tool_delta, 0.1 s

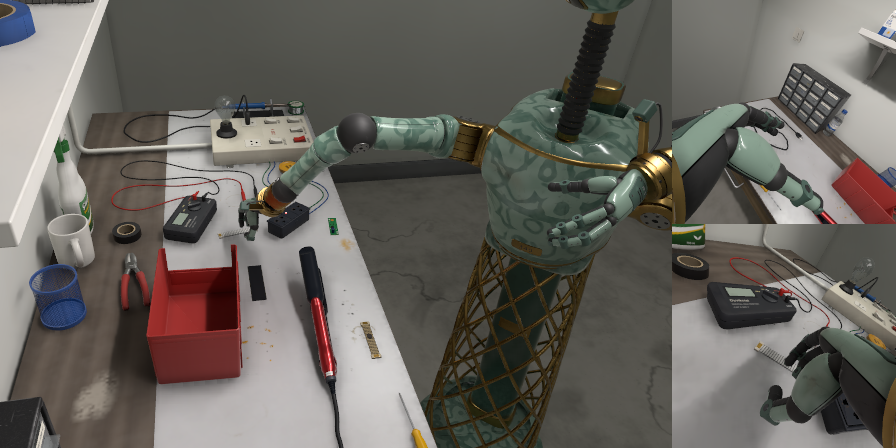R -171 804 1078, -29 95 -13, -39 0 92, 18, tips 14 18 90, 14 61 91, 5 37 62. L 317 425 650, -86 43 29, 25 -16 96, 81, tips 13 10 103, 18 -89 104, 3 -89 105. Camera 839, 3 58 81, 100 -5 0

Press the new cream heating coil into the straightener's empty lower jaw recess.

R499541514500498500499t500500500i500500500m500500500 L501502501500500500500
